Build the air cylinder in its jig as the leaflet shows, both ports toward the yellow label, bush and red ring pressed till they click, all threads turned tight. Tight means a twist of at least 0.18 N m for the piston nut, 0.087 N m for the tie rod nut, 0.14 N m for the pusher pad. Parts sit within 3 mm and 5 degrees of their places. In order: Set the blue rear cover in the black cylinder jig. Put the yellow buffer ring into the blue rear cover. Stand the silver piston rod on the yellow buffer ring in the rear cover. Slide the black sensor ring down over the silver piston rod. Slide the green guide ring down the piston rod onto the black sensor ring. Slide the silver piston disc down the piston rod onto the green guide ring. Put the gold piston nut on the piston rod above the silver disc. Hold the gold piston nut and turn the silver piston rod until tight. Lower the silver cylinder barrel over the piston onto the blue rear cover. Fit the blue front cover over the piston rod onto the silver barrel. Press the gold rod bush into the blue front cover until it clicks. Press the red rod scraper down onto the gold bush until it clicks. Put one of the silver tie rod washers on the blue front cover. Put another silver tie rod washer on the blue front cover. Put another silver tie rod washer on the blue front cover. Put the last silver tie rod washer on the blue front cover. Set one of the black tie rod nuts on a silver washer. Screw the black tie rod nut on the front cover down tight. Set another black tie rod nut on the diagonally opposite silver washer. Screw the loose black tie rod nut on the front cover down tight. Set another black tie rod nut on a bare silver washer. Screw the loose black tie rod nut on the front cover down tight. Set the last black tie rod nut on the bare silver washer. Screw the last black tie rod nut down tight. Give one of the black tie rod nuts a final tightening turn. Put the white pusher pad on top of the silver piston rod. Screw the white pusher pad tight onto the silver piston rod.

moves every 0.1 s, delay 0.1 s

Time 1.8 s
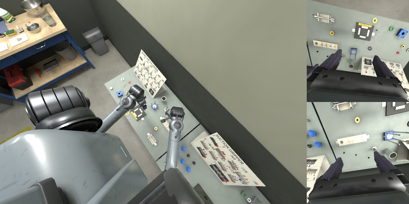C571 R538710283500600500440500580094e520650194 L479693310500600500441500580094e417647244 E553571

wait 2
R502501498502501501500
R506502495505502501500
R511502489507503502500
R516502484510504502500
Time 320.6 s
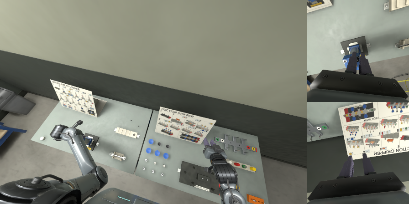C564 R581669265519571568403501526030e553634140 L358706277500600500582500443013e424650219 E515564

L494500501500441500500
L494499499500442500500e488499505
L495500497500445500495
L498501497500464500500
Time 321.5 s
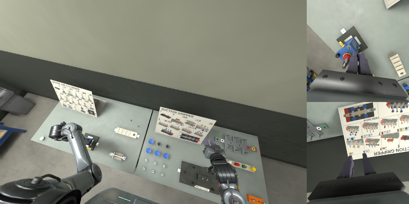C564 R581669265519571568403501526030e553634140 L356706277499600500588500548010e417649222 E515564

L501500500500522500500
L503500501500545500500
L504500500500557500500
L504500499500559500500
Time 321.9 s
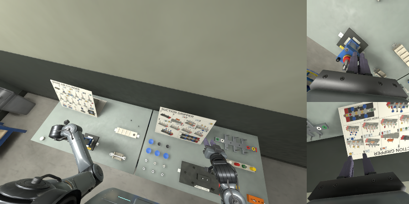C564 R581669265519571568403501526030e553634140 L356706277500600500599500516009e419650221 E515564

L504500498500558500500
L503499497500558500500
L503499496500559500500
L502499496500559500500
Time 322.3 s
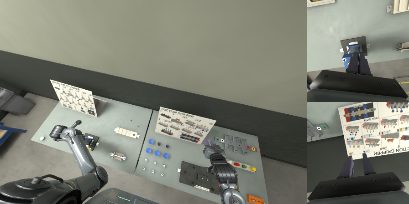C564 R581669265519571568403501526030e552634140 L358706276500600500574500432009e425650219 E515564

L501500496500558500500
L500500496500558500500
L499499495500558500500
L498499495500558500500
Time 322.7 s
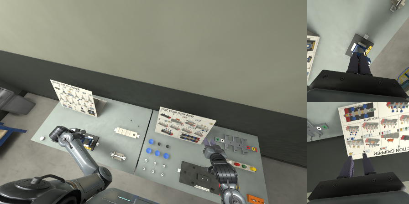C564 R581669265519571568403501526030e552634140 L359706274500600500493500400009e430650218 E515564

L497499496500558501500
L497499497500556501504
L498499498500536500500
L499499499499513500500
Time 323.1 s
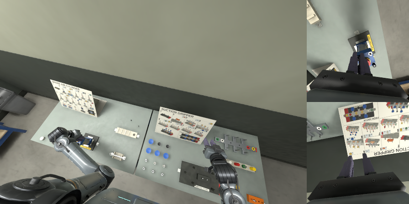C564 R581669265519571568403501526030e553634140 L358706273500600501418500442009e432650220 E515564

hold
hold
L500500500
L500501500500497500500
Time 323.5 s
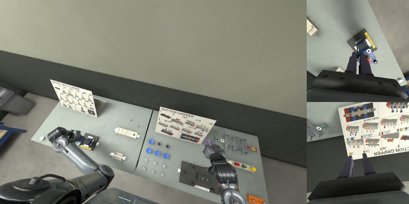C564 R581669265519571568403501526030e553634140 L358706272500600500412500452013e432650221 E515564

L502500500500477500500
L505500501500454500500
L505500503500443500500
L503500505500441500500
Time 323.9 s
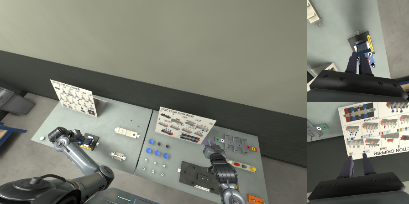C564 R581669265519571568403501526030e553634140 L359706273500600500434500425013e432650219 E515564

L501500506500442500500
L500500506500442500500
L499500506500442500500
L497500506500442500500
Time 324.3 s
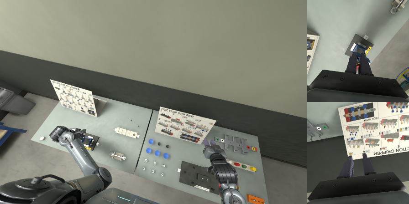C564 R581669265519571568403501526030e553634140 L360706275500600500518500402013e429650218 E515564

L496500505500441500500
L495500504500441500500
L495500502500442500500
L495500501500442500500
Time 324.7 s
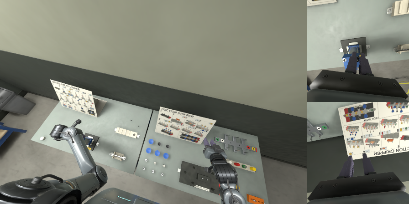C564 R581669265519571568403501526030e553634140 L358706277500600500588500453013e423650220 E515564

L494500499499442500500e487499503
L495500497499445500495e488499502
L497500497500464500500e491499501
L500500499500487500500
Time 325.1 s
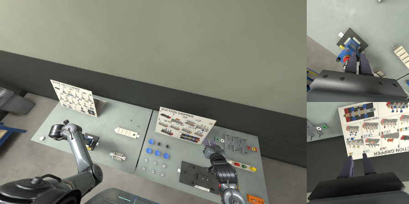C564 R581669265519571568403501526030e553634140 L356706277500600500593500538013e417649221 E515564

hold
L500499500500503500500
L501499500500523500497
L503499501500546500500
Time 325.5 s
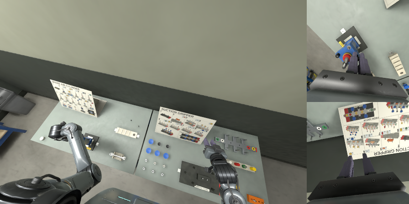C564 R581669265519571568403501526030e553634140 L356706277500600500588500547009e416649222 E515564

L504499500500557500500
L504499499500559500500
L504499498500558500500
L503499497500558500500
